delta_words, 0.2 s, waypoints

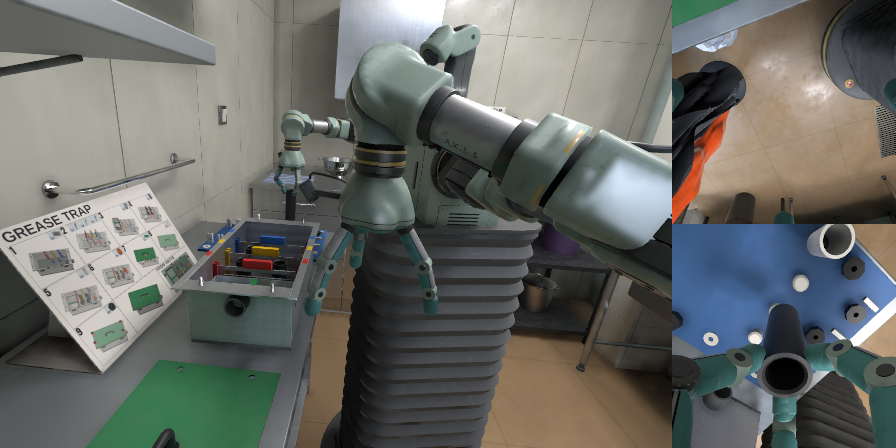R -146 293 1218, 0 100 0, 100 0 9, 30, tips 0 -22 145, 20 12 145, -19 12 146. L 54 215 390, 0 100 0, -12 0 99, 142, tips 0 82 147, 71 -41 147, -71 -41 147. Base. Camera 492, 2 32 95, 100 -7 0

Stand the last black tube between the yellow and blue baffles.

R up 42 near 66 cw 2 close 15t500530482i464478471m537478470 L right 0 tipaway 0 B500500500
